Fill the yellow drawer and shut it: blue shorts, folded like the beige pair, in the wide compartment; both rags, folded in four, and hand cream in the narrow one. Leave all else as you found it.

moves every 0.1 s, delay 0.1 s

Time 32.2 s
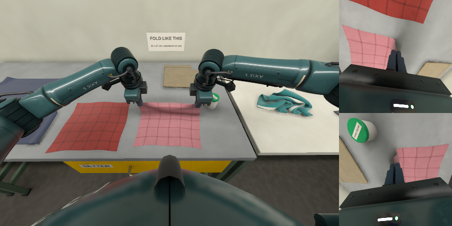C548 R530601352500597523501523403003e598542305 L470600355500597523500477597002e406563303 E500548

R498508476504500500500e508501495 L499507476504500500500
R498511477504500500500e506502496 L499510476505500500500
R498513478504500500500 L499512477505500500500
R499514478504500500500 L499514477504500500500
R499516479505500500500 L500515478504500500500
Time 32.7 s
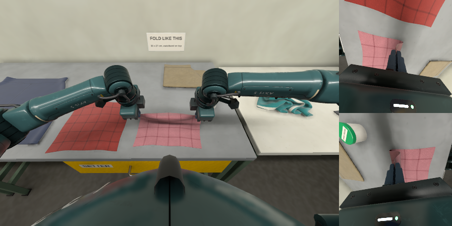C548 R530605339500595532501532405003e602543303 L469603342500595532500468595002e399566297 E500548

R499517480505500500500 L499517479505500500500
R498518482504500500500 L499518480505500500500
R499519483505500500500 L499519482505500500500
R499519485505500500500 L499518485504500500500
R500513491 L499512491503500500500
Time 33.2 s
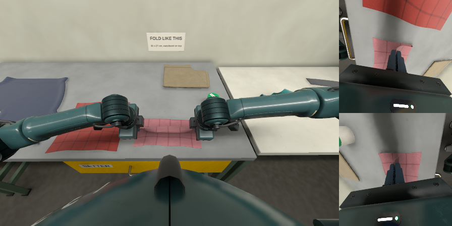C548 R529615329500592540501540408003e603549302 L468613331500592540500460592002e395572291 E500548

hold
hold
R500500500 L500500500
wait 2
R500503498 L501504498
R500507495 L500507497
